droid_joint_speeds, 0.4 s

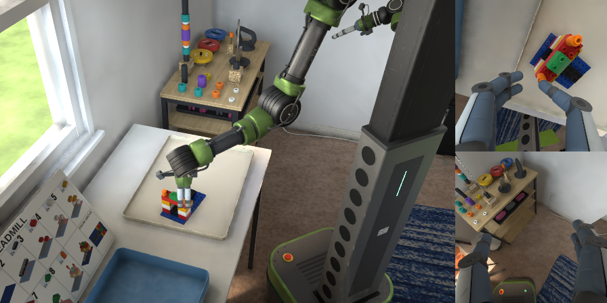R joints 25 -10 126 55 -92 62, 512 -275 361, 72 1 -69, 1 -100 0, 126, tips 0 -75 146, 12 74 147, -12 74 147. L joints 97 16 68 36 -104 62, 88 665 126, 1 0 -100, 92 -38 1, 25, tips 0 21 144, 12 -21 147, -12 -21 146. Torso joints 829. Base. Camera -880 1024 1166, 69 -36 -63, -44 -90 4

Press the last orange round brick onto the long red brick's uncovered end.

[0.02, 0.01, -0.01, 0.01, -0.01, -0.01, 0.00, 0.000, 0.000, 0.000, 0.000, 0.000, 0.000, 0.000, 0.000, 0.000, 0.00, -0.05, 0.19, 0.02, -0.11, 0.07, 0.79, 0.000, 0.001, 0.002, 0.000, 0.000, 0.000, 0.000, 0.000, 0.000, 0.000, 0.000, 0.000, 0.000]
